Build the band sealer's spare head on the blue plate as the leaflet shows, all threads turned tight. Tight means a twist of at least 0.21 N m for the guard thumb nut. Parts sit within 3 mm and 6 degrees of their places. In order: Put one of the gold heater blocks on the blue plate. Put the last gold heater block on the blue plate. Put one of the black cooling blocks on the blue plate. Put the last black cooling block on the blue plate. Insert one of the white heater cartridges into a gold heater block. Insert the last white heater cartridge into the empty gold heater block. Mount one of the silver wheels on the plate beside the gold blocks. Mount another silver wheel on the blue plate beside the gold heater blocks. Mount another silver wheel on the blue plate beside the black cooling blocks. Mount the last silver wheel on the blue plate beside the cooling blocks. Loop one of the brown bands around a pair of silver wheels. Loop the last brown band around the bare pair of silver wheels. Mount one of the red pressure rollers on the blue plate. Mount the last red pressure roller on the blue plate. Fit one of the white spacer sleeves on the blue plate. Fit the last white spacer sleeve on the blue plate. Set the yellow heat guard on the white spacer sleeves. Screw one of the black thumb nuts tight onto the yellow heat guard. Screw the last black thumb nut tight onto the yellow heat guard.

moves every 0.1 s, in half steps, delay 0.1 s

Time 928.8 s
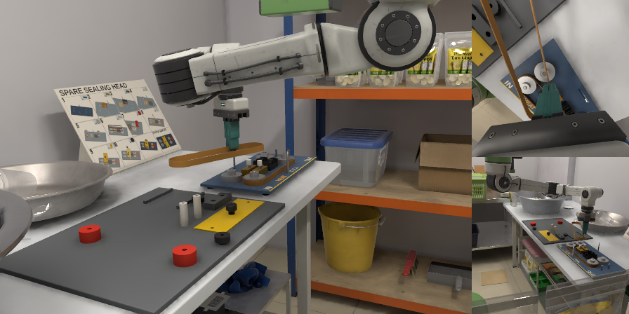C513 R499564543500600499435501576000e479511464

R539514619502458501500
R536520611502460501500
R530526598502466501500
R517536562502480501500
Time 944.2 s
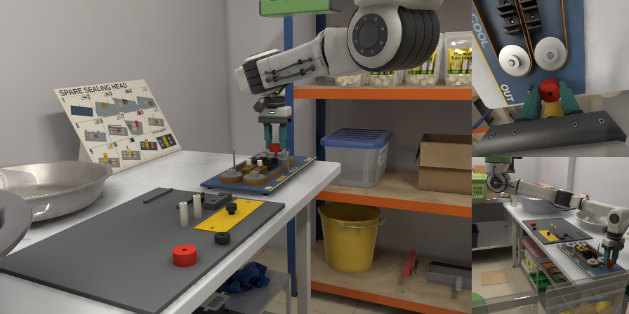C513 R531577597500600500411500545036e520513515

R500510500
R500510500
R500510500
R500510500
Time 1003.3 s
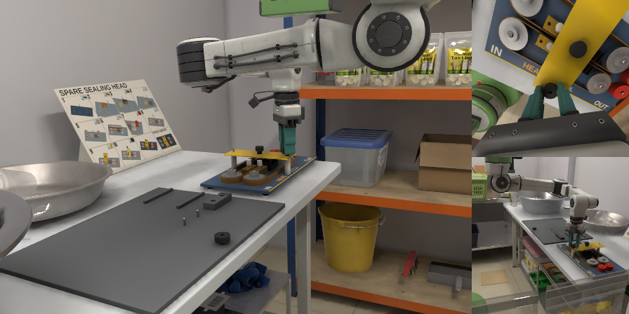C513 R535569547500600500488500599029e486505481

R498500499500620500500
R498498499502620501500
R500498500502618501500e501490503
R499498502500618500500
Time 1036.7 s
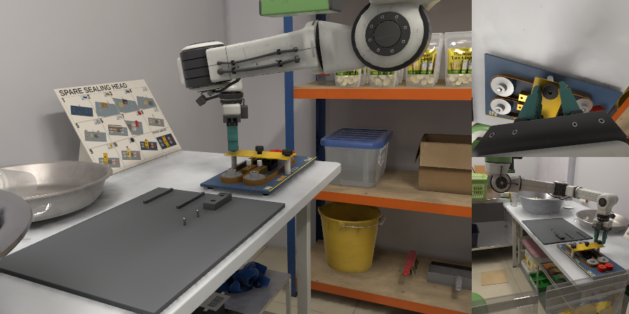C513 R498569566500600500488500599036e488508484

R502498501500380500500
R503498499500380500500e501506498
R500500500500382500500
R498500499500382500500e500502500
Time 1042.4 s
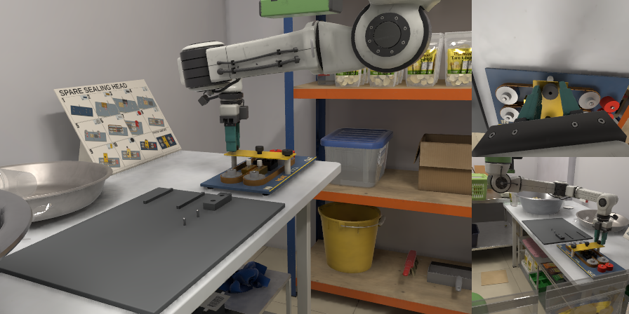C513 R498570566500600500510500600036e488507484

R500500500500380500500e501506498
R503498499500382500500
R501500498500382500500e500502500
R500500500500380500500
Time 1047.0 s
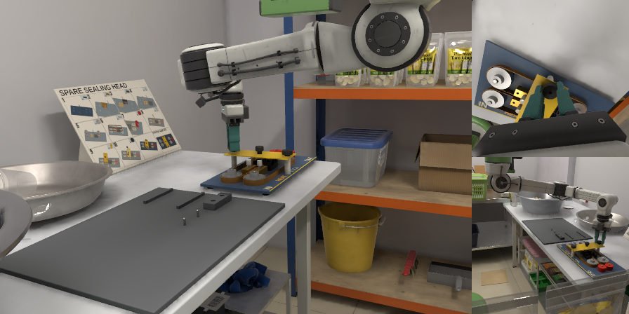C513 R498570566500600500492500600027e488508484

R498500499500618500500e500494504
R497500501500618500510
R497500501499620502509
R497500501499604502500e501494503
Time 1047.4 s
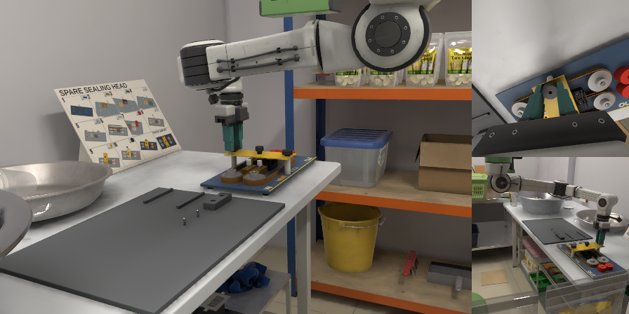C513 R498570565500600500572500569027e487507484

R499500502500520500500
R499500502500430500500
R501498498500390500500e500504500
R501498498499382502500
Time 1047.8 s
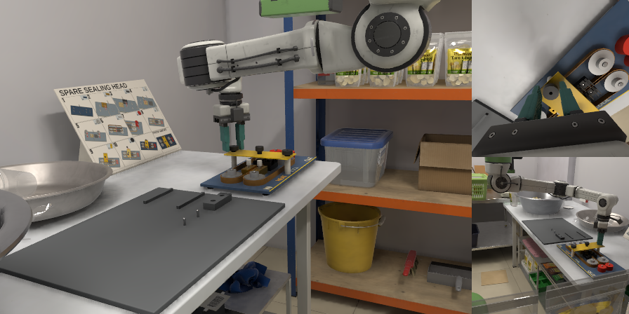C513 R498570566501600500583499556036e488507484

R500498500500380500500e500500500
R502500501500380500500
R500498500500382500500e500502500
R502500501500382500500
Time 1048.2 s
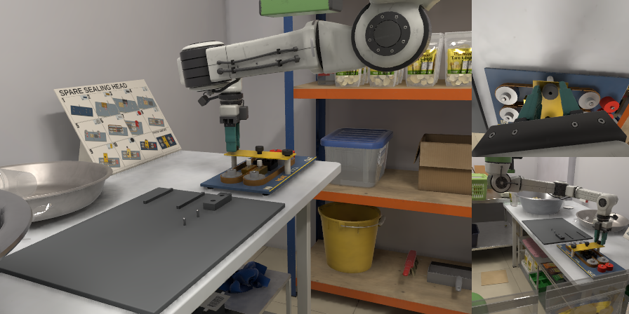C513 R498570566500600500509500600036e488508484

R500500500500380500500e501502503
R500500500500380500500
R500498500500382500500
R501500498500382500500e501506503
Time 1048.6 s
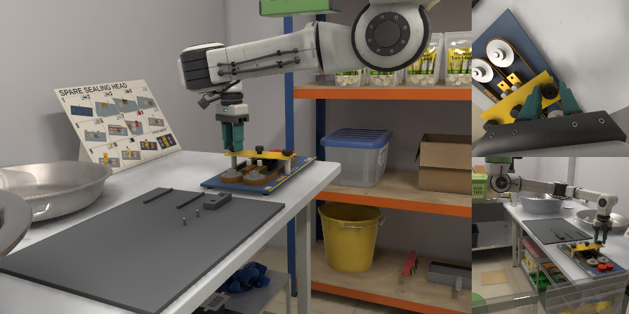C513 R498570566500600500428500570036e488508484

R500500500500382500500
R500498500500380500500e501506498
R500500500500380500500
R500500500500382500500e501504498
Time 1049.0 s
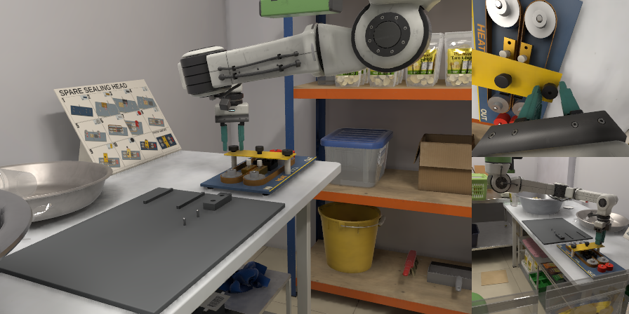C513 R498570566500600500401500488036e488510484

R501500498500382500500
R500498500500380500500
R500500500501380498500e501510498
R500500500500382500500
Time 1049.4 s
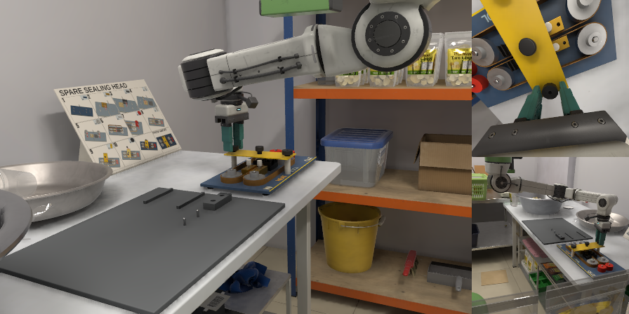C513 R498570566500600500447500415036e488512484

R500498500500382500500e501506498
R502500501500382500500
R501498498500380500500e501508498
R500500500500380500484
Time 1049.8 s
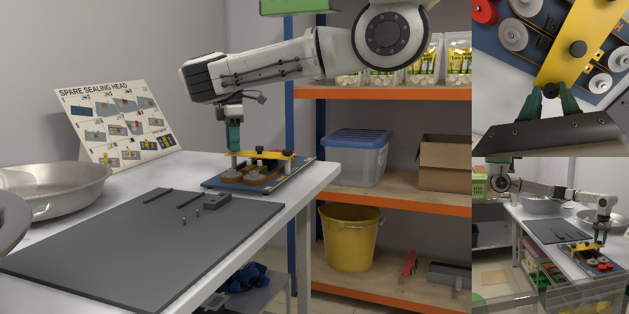C513 R498570566500600500532500405036e489514484

R500498500500380500500e501506498
R500500500500390500500
R500498500500432500500
R500500500500474500500
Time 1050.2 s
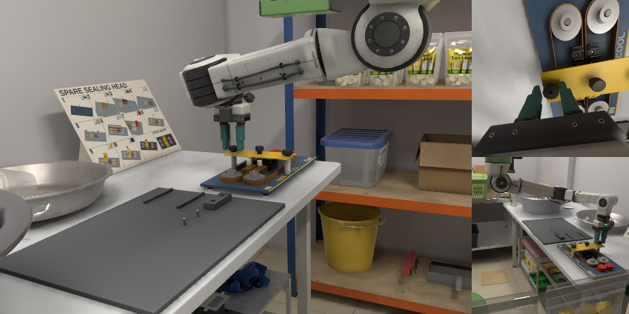C513 R498570566500600500593500464036e489516484

hold
hold
hold
hold
R498500499502550501500
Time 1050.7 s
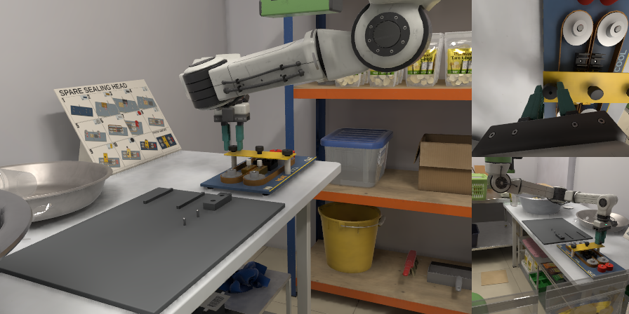C513 R498570566500600500597499475028e489516484

R498500499502600501500e496486500
R498500499499618502500
R498500499499620502500
R498500499500620500500
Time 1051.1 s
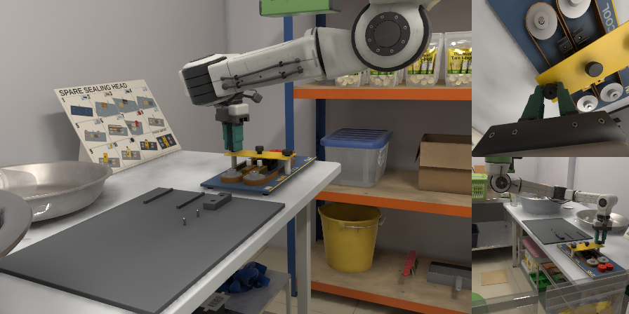C513 R498570566500600500558500419028e489514484

R498500499500620500500e496486498
R498500499502620501500
R498500499502620501500
R499500502499620502500e500490500
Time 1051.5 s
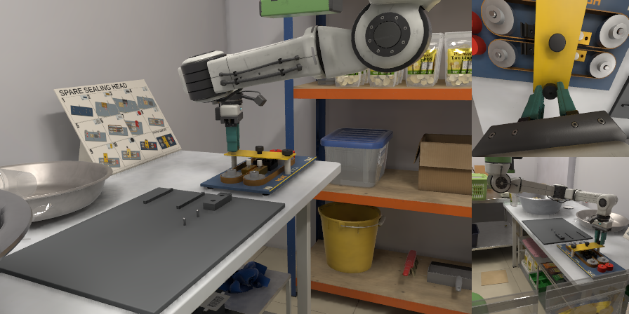C513 R498570566501600500473500404028e488513483

R499500502499618502500
R500500500500618500500e498488499
R498500499500620500500
R498500499502620501500
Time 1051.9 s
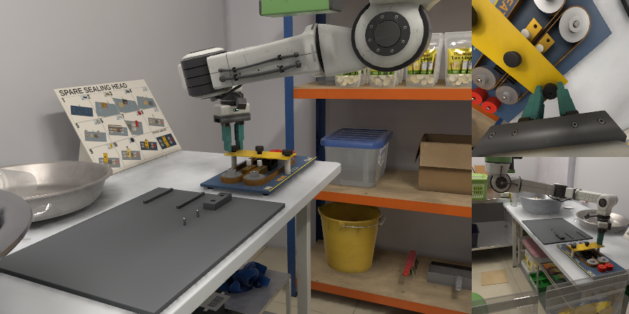C513 R498570566500600500408500461028e488511484

R500500500502620501500e497488501
R500500500500620500500
R500500500500618500500
R500500500500618500500e499492502
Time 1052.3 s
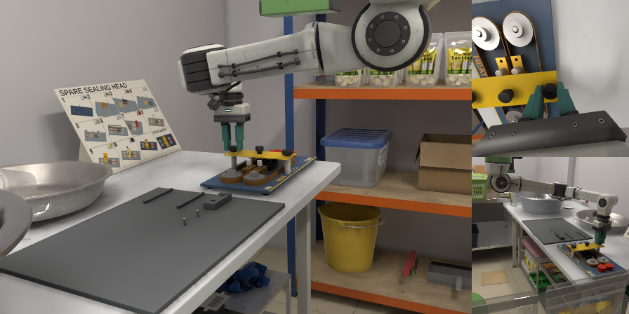C513 R498570566500600500412500547028e488509484

R500500500500620500500
R500500500500620500500
R500500500500620500500e500494500
R500500500500618500500
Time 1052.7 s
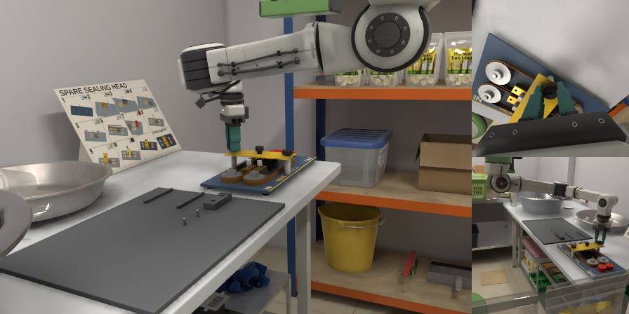C513 R498570566500600500481500598028e488508484

R500500500500618500500
R500500500500620500500e499496497
R500500500500620500510
R500500500500620500508e499494497
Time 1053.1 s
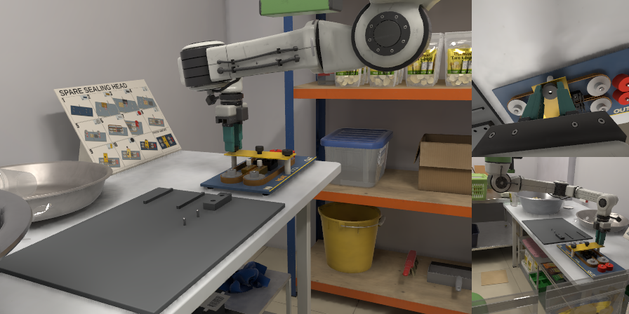C513 R498570566500600500565500576028e488507484

R500500500500602500500
R500500500500520500500
R500500500500432500500e499498497
R500498500500390500500
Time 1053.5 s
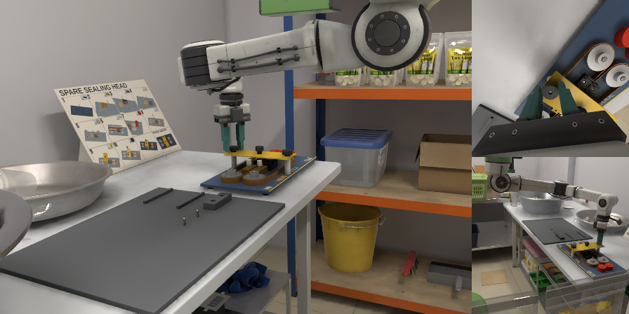C513 R498570566500600500589500546036e488507484

R500498500500382500500
R500500500500380500500e501504503
R500498500500380500500
R500498500500382500500
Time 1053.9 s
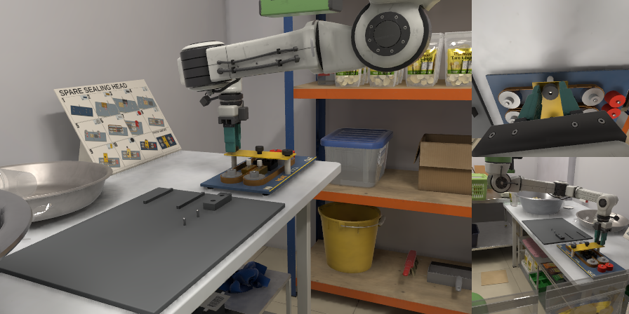C513 R498570566500600500521500598036e488507484

R500500500500382500500e500502500
R500500500500380500500
R500498500500380500500
R501500498500382500500e501506503
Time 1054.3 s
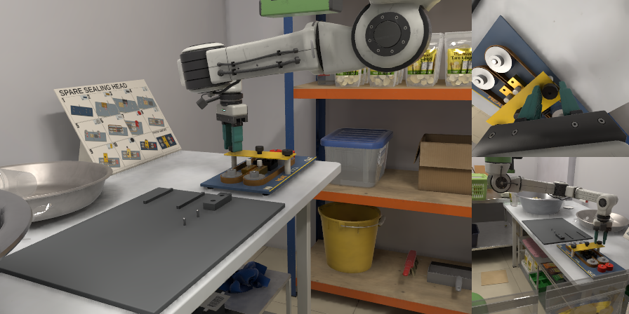C513 R498570566500600500437500578036e488508484

R502500501500382500500
R500500500500380500500e501502503
R500500500498380499500
R500498500500382500500
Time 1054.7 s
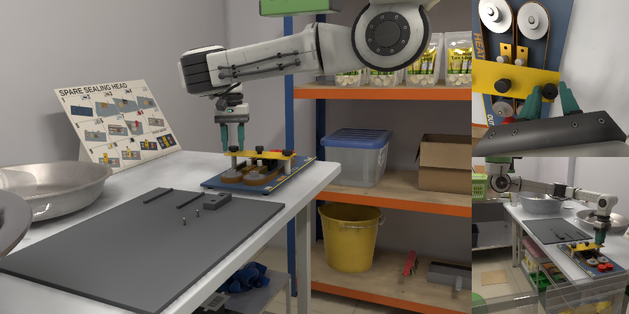C513 R498570566500600500400500500036e488510484

R500500500500382500500e501508498
R501500498500380500500
R500498500500380500500e501506498
R500498500500382500500
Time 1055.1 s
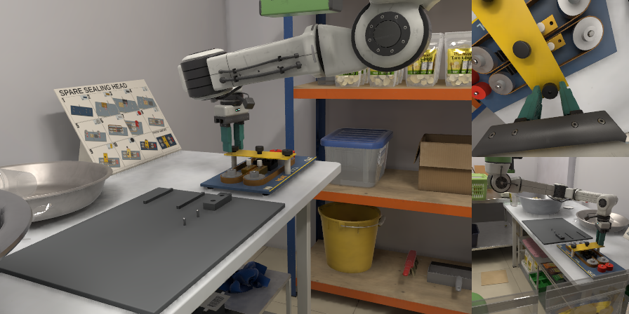C513 R498570566500600500438500422036e488511484

R500498500500382500500e502508501
R502500501500382500500
R500500500500380500500e501506498
R501500498500380500500
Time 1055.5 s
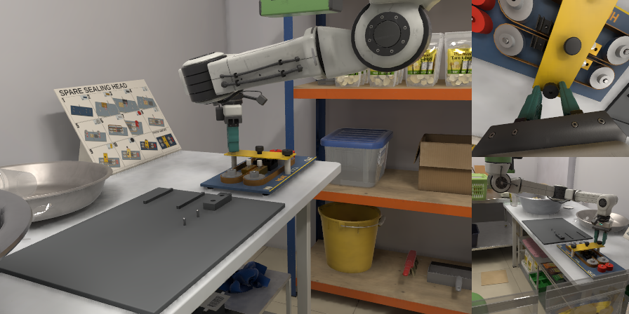C513 R498570566500600500521500402036e489513484

R501498498500382500485
R500500500500382500500e503510499
R500500500500388500500
R500500500500430500500
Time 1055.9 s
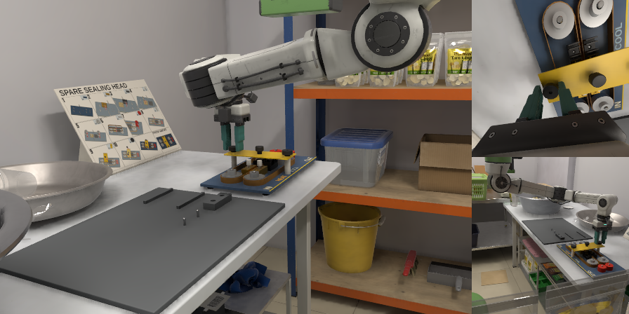C513 R498570566500600500589500454029e489515484

hold
R500500500502496501500
R500500500502500501492
R500500500500500500500
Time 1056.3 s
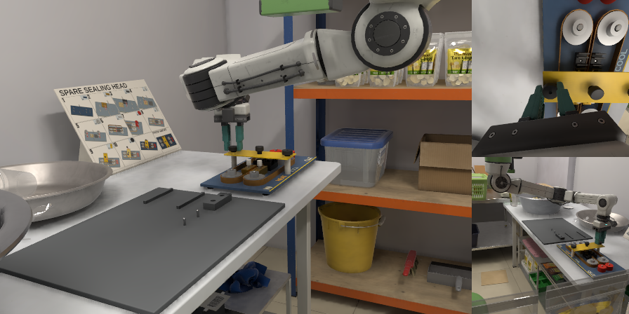C513 R498570565500600500597500474027e489517484

hold
hold
R500500500500550500500e497490501
R500500500500600500500
R500500500500618500500
